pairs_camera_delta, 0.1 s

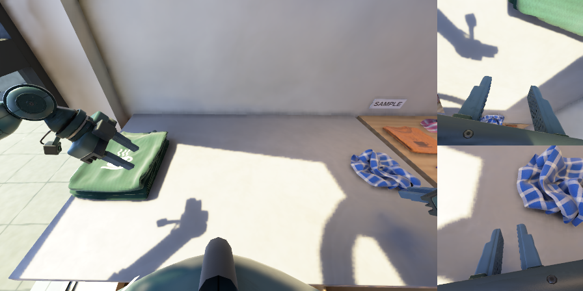R 553 137 483, -1 14 99, 93 -37 6, 20. L -237 29 450, 49 52 70, -10 -76 64, 50. Base. Head 0 41. Camera 1340, 0 -75 -66

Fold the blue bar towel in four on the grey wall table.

R: position x=+36 y=+9 z=+12 rotation rx=+4.5 ry=+0.7 rz=+5.3 | L: position x=+0 y=+0 z=+0 | base forward=+0 left=+0 turn_left=+0.0 | head pan=+0.0 tilt=+0.1
